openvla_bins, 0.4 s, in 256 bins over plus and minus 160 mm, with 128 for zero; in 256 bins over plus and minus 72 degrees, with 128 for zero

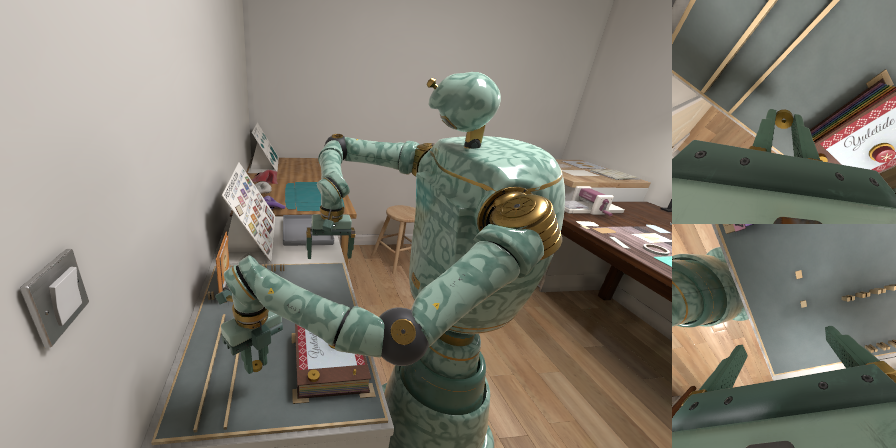R -19 90 1016, -6 91 42, -99 0 -13, 110. L -170 293 716, -4 90 42, 75 -25 61, 23. Base. Camera 1462, 5 -91 -42

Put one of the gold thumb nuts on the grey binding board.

128 128 128 128 128 128 255 118 165 144 127 137 132 0 128 128 128
